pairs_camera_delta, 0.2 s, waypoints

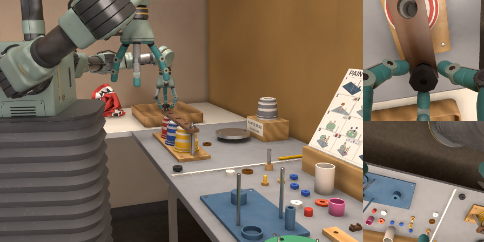R -112 -113 1024, 2 98 21, -4 -21 98, 142, tips 0 -82 147, 71 41 147, -71 41 147. L -75 -76 1877, 2 98 21, -82 13 -56, 42, tips 0 28 146, 25 -14 147, -25 -15 146. Base. Camera 473, -2 -98 -21

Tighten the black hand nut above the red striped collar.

R: position x=+0 y=+0 z=+0 rotation rx=+0.1 ry=+0.0 rz=-0.1 index index_x=+0 index_y=+0 index_z=+0 | L: position x=-1 y=+0 z=+0 rotation rx=+0.5 ry=+18.1 rz=+3.6 grip=-12 thumb thumb_x=+0 thumb_y=-7 thumb_z=+0 index index_x=-6 index_y=+4 index_z=+0 middle middle_x=+4 middle_y=+3 middle_z=+0 | base forward=+0 left=+0 turn_left=+0.0
